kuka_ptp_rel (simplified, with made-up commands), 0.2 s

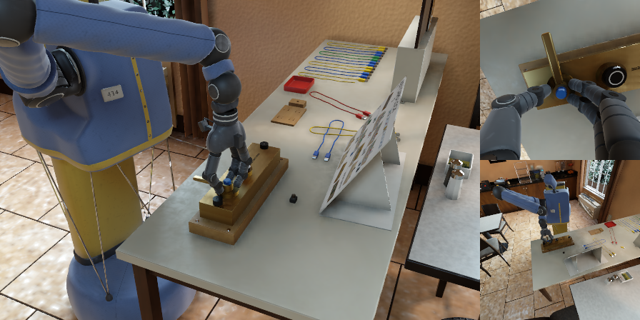R joints 129 26 -118 115 -67 27 86, 668 -77 117, -1 -1 -100, 1 100 -1, 30, tips 0 -28 177, 15 25 178, -15 24 177. Torso joints 487. Base. Camera 1393 -814 816, -58 63 -52, 74 67 -1

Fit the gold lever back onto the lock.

GRIP(40.3)
SET_index({index_x 0.0, index_y 1.6, index_z -0.1})
SET_middle({middle_x 0.0, middle_y 2.3, middle_z 0.3})
